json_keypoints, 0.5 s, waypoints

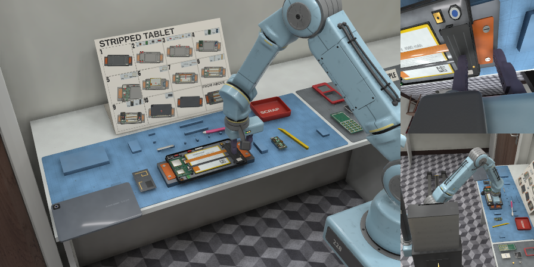R 252 -443 35, 0 -1 -100, -100 0 0, 36. Base. Camera 740 480 877, -30 -74 -60, -92 39 -2
{"arm": {"points": [252.3, -442.5, 155.4, 280.5, -443.4, 35.4, 224.2, -443.4, 35.4]}, "base": [0.0, 0.0, 0.000]}

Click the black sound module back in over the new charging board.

{"arm": {"points": [253.1, -443.1, 134.8, 280.6, -443.4, 14.7, 224.4, -443.4, 14.9]}, "base": [-0.1, 0.0, 0.000]}
